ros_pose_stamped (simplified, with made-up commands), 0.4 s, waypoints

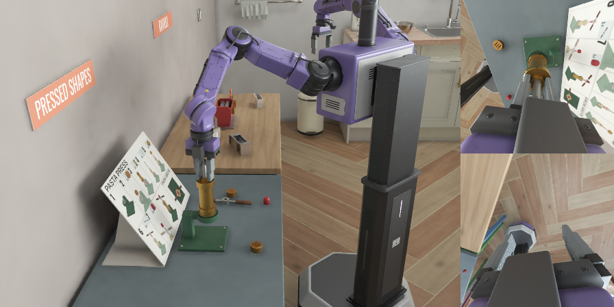R 622 -387 377, 0 0 -100, 0 -100 0, 94. L 69 708 240, 0 0 -100, 83 55 0, 28. Base. Camera -981 1351 873, 74 -53 -42, -59 -80 -4
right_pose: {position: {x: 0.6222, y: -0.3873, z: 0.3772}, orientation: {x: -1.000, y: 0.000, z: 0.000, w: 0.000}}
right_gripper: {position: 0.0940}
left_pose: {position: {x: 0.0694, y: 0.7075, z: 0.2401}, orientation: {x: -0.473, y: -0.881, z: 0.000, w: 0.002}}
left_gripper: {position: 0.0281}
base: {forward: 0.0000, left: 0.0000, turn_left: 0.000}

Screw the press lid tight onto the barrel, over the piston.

right_pose: {position: {x: 0.6225, y: -0.3873, z: 0.3772}, orientation: {x: -1.000, y: 0.000, z: 0.000, w: 0.000}}
left_pose: {position: {x: 0.0704, y: 0.7076, z: 0.2398}, orientation: {x: -0.835, y: -0.551, z: -0.001, w: 0.002}}
left_gripper: {position: 0.0000}
